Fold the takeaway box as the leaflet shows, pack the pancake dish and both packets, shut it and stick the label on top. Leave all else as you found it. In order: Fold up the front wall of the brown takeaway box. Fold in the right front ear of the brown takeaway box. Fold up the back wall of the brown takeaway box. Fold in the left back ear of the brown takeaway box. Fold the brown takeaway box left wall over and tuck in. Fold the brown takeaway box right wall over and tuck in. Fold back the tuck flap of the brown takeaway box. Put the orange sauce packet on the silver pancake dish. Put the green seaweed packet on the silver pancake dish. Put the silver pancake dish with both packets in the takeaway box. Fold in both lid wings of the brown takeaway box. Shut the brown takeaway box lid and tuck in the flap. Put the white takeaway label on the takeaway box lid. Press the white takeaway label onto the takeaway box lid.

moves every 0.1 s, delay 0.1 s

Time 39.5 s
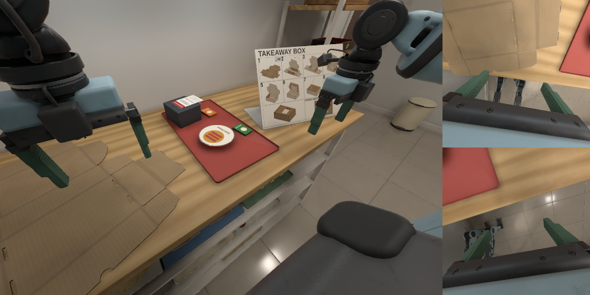C541 R572561342500600500587499549110e628524292 L453552298500600500587500549110e401510243 E469541

hold
R500497500 L500497500e499503502
R500491500e500489498 L500491500e498506505
R500483500e500479497 L500483500e499503506
R500477499501500500500e500472496 L500477500501500500500e501497505
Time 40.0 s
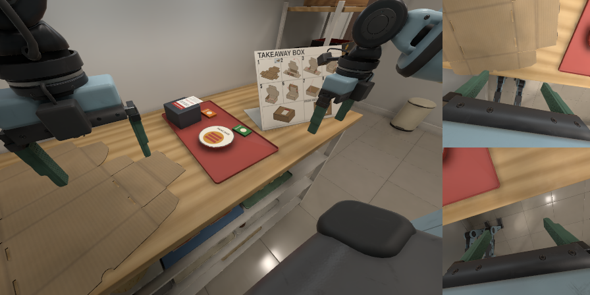C541 R571561343500600501587499549110e627525292 L453552299500600500587500549110e400514244 E469541

R500472499e499468495 L500471500e503491504
R500475500e499471496 L500475499e503489503
R500478501e499473497 L500478500500500501500e503488502
R500480500e500475497 L500480500e503487501
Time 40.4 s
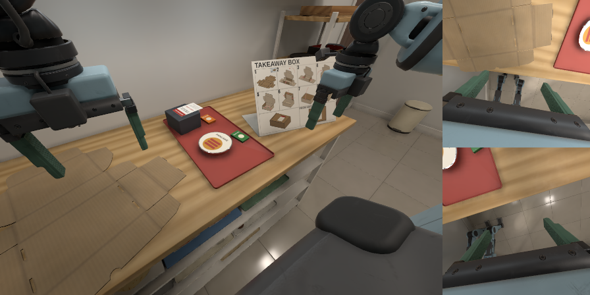C541 R570559345500600501587499549110e626521293 L451550301499600501587500549110e400520248 E469541

R501479500e500474497 L500480500e503486500
R500479500e500473497 L500480500e503486500
R500480500e499471497 L500479501e504485500
R500484500e499473497 L499484501e503487499
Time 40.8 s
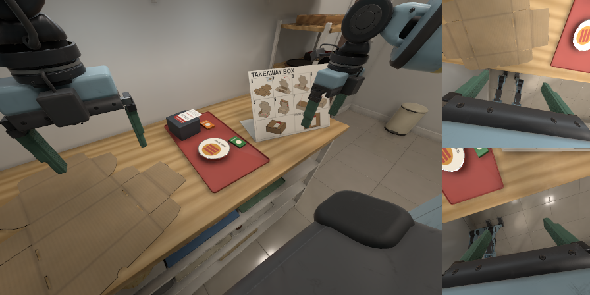C541 R568560348500600502587499549110e623520295 L450551304499600501587501549110e399524252 E469541

R500492501499500500500e499479499 L499493501499500499500e502494499
R500500501 Le501501501
L500502501
hold
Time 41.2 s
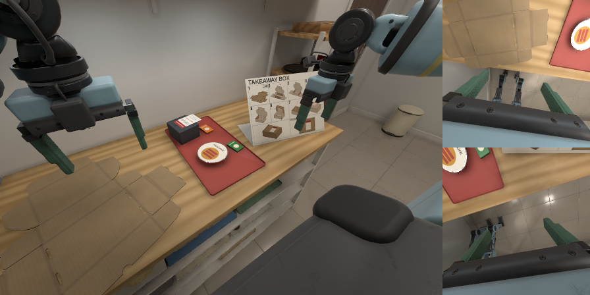C541 R567565351500600500587499549110e622518297 L448556307500600500587500549110e399528254 E469541

hold
hold
B500499501
B499496507
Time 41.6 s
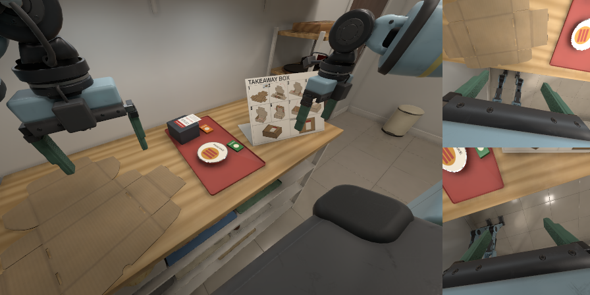C541 R567565351500600501587499549110e622518297 L448556307500600500587500549110e399529254 E469541

B498492517
B496487528
B495481538
B495477547
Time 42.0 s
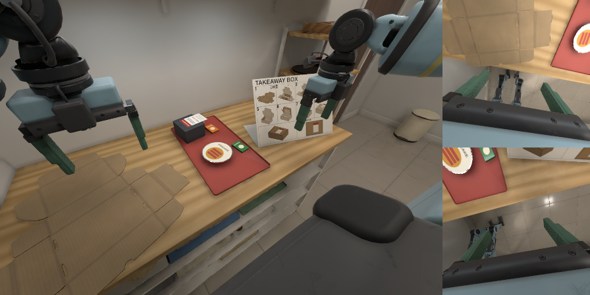C541 R567564351500600501587499549110e622518295 L448555307500600500587500549110e399528256 E469541

B494473554
B493470561
B493467567
B493464571
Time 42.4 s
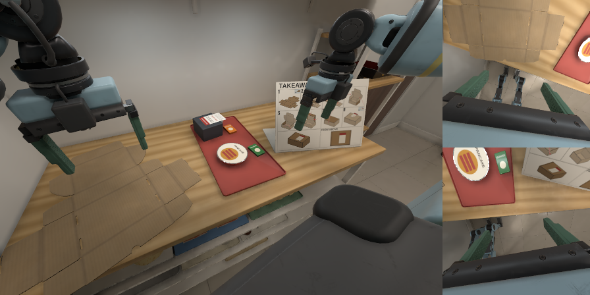C541 R567564351500600501587499549110e622518293 L448555307500600500587500549110e398528257 E469541

B492463574
B492463575
B492463575
B492463574
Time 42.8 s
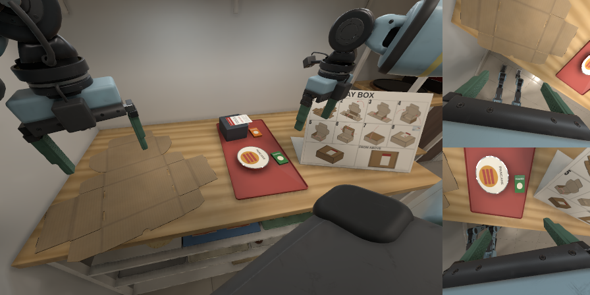C541 R567564351500600500587499549110e622518293 L448555307500600500587500549110e398529257 E469541

B493464572
B493466568
B493469562
B494473555
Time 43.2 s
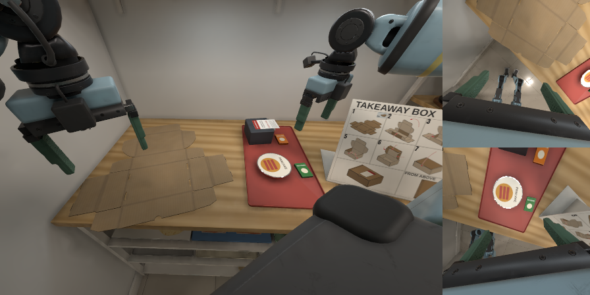C541 R567565351500600500587499549110e622518294 L448555307500600500587500549110e398528256 E469541

R499499499 B495477548
B495481539
B496485530
B498490520
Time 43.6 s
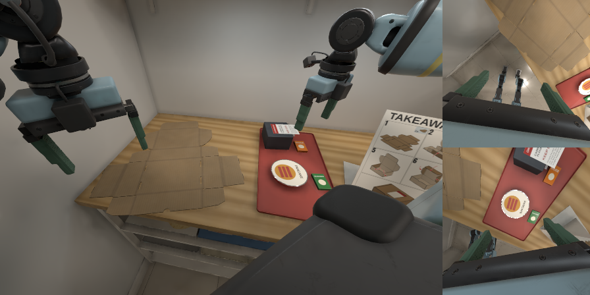C541 R567564351500600500587499549110e622518295 L448555307500600500587500549110e398528255 E469541

B499496509
hold
hold
hold
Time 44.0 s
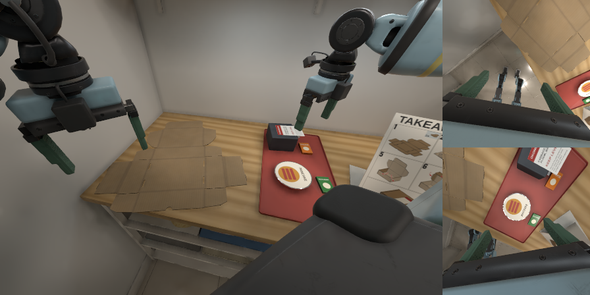C541 R567564351500600501587499549110e622518297 L448555307500600500587500549110e399528254 E469541

hold
hold
hold
hold
E504501
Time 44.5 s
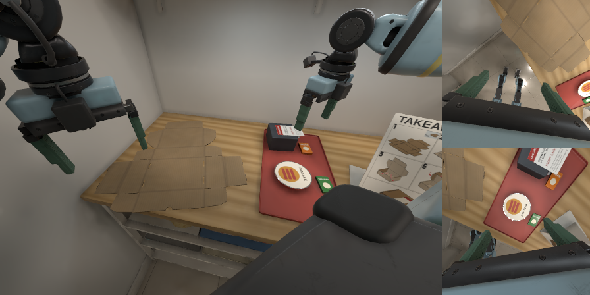C541 R567564351500600501587499549110e622518297 L448555307500600500587500549110e399528254 E469541

E524503
E555507
E585511
E601513
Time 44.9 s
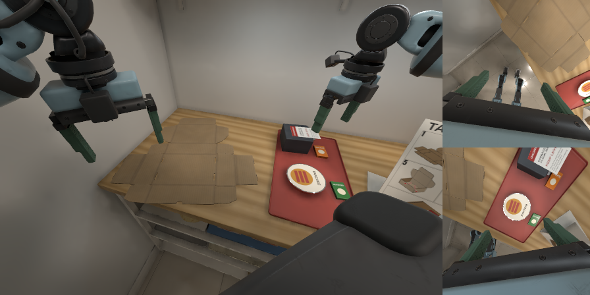C542 R582564341500600501593499537110e629518280 L458555313500600500593500538110e403528267 E476542

E596513
E570509
hold
hold
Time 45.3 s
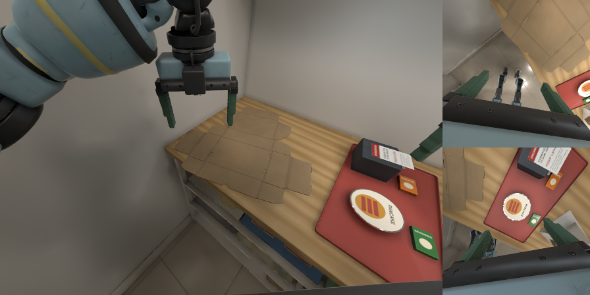C545 R617563302501600500600499501110e638517228 L492554322500600500600500501110e423527300 E498545

hold
hold
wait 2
R500502498 L500501500500499500496
R498509491 L500505501501497499500
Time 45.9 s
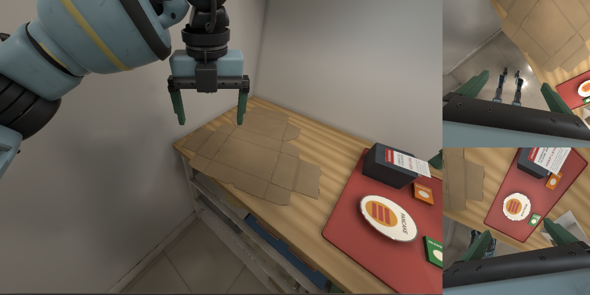C545 R619563298501600500600499497110e638517224 L495554322500600500600500497110e425527302 E500545

R495517484 L500509502502494497500e490498498
R493522480e510532488 L500510502502492496496e487497498
R491523480e505518485 L500510503502492496500e488497497
R490526480e499496481 L500513503502491496500e489499498
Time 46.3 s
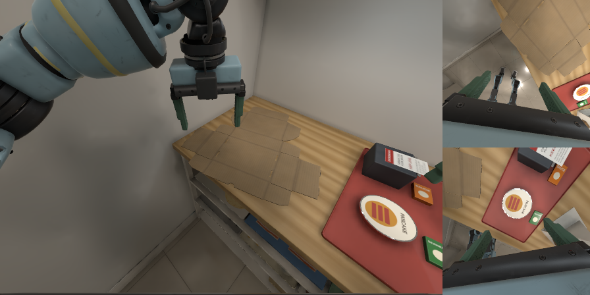C545 R617570293501600501600500497110e641527220 L495557323503600502600497505102e422527302 E500545

R490526479 L499513503502491496497e488498497
R485531479 L499515504503490495500e488503498
R480538481500501500500 L499517505503488495496e486507498
R474540490500502501500 L500520505503487494500
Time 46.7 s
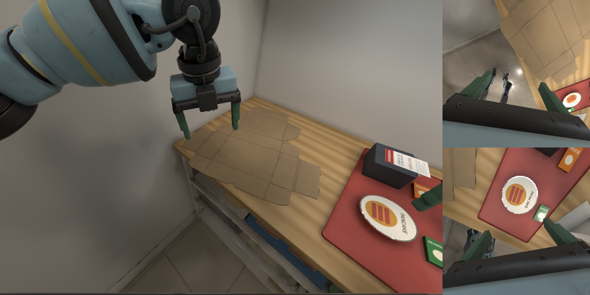C545 R612582284501600501600499497110e640524212 L495563325509599507598490519099e417527301 E500545

R469537501500503501500 L500519505504486494496
R470530510 L499517505503488495500
R477519515500502500500 L499513504502491496500
R482513516500502500500 L500511503502493497500
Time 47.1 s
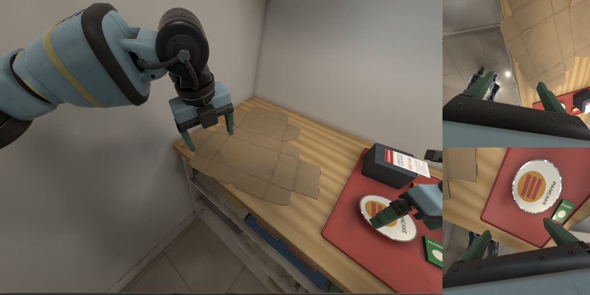C545 R600598284500600500600500494110e643537220 L494571327515598514591481537091e412532301 E500545

R482512517500502500500e491565531 L500511502502493497496
R476513525500502500500e484553540 L499514504503491496500
R470513534500502500500e478541549 L499519505503488494497
R468510541500502499500e476525552 L498521506503487494500
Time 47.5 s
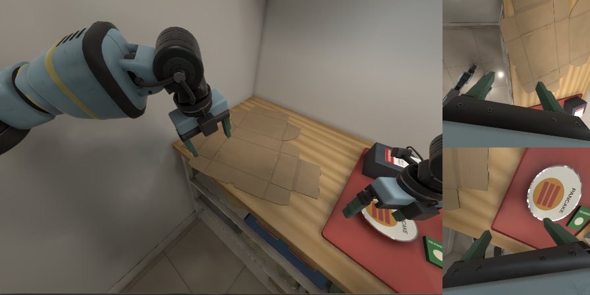C545 R591603292500600500600500490110e640565235 L494576328518596519585475546087e409535300 E500545

R470509542500502499500e476511550 L498523505503487494496
R472507543500503500500e477501546 L499522505504487494500
R473506544e477496543 L499523505504487494497
R474504545501502500500e473498540 L499523505503487495500
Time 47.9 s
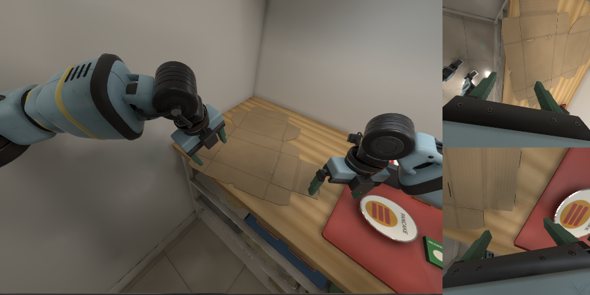C545 R579608310500600499599499486110e630571257 L494586330522593528571465561080e405541300 E500545

R475503546501503500500e469503537 L498523504503488495497
R475503546501503500500e466503535 L498523505503489495500
R476504546501502501500 L498523504503490495500
R476503547501502501500 L499523504503491496500
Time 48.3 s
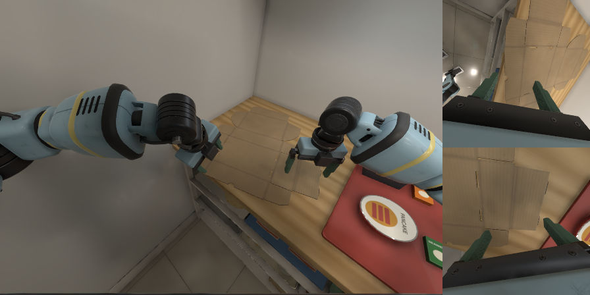C545 R568609330501600499598499483110e617571274 L493596332524590536556457570074e403548299 E500545

R477504547501503500500 L499523503502492497496
R478506547 L499522503502493497500
R479508546501502501500 L499521502501495497500
R482514541501502501500 L500520501501497498500
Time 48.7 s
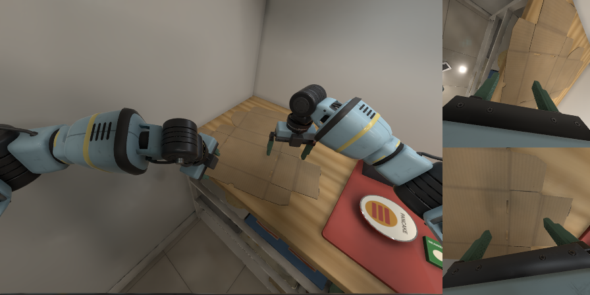C545 R559611351501600500598499479110e599570288 L493606334524587543545451575070e403554298 E500545

R486519532 L500516501501498499500
R493516519500501500500 L500510500
Le501498501
hold
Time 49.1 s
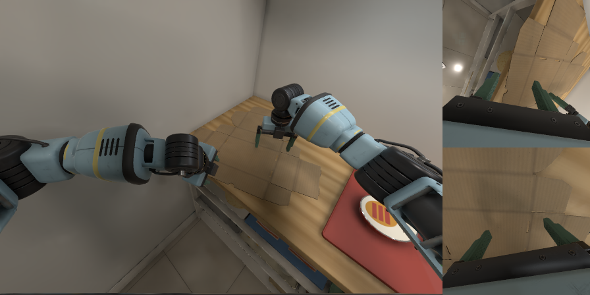C545 R553617365501600499597499477110e584568295 L493613334524586544541450576070e403559298 E500545

hold
hold
hold
R499501500
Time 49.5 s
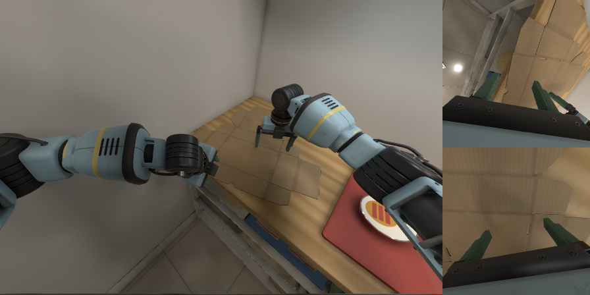C545 R553617365500600500597500477110e584568295 L492613334524586544541450576070e403558298 E500545

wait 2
R500500501
hold
R500500500
R501505499
